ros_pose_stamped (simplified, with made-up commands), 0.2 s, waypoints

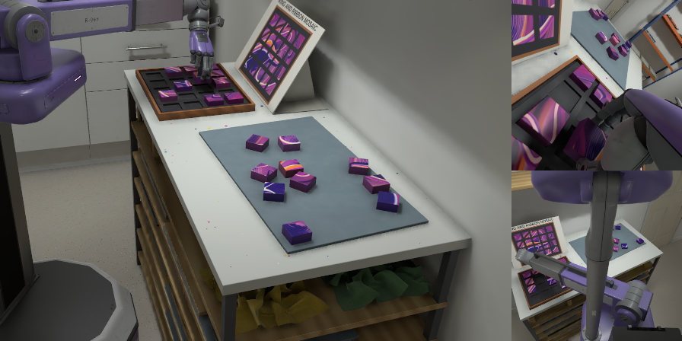R 404 488 65, -11 -7 -99, 53 -85 0, 45, tips 15 15 122, 23 75 123, 6 75 123, -8 28 65, -17 31 57. Base. Camera 916 -1380 827, -15 85 -50, 98 20 5
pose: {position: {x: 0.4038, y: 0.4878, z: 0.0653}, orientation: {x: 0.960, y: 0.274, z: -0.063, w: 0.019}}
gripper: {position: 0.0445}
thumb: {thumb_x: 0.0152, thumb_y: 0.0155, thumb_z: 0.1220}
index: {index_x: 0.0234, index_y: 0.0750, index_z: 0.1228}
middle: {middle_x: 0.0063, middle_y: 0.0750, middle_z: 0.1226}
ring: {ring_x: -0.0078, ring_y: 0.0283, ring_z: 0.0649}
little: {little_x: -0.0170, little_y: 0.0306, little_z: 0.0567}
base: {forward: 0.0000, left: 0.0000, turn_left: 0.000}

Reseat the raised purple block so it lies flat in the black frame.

pose: {position: {x: 0.4036, y: 0.4878, z: 0.0544}, orientation: {x: 0.960, y: 0.274, z: -0.063, w: 0.018}}
gripper: {position: 0.0298}
thumb: {thumb_x: 0.0174, thumb_y: 0.0386, thumb_z: 0.1168}
index: {index_x: 0.0223, index_y: 0.0626, index_z: 0.1209}
middle: {middle_x: 0.0055, middle_y: 0.0628, middle_z: 0.1195}
ring: {ring_x: -0.0080, ring_y: 0.0284, ring_z: 0.0636}
little: {little_x: -0.0163, little_y: 0.0306, little_z: 0.0580}
base: {forward: 0.0000, left: 0.0002, turn_left: 0.000}
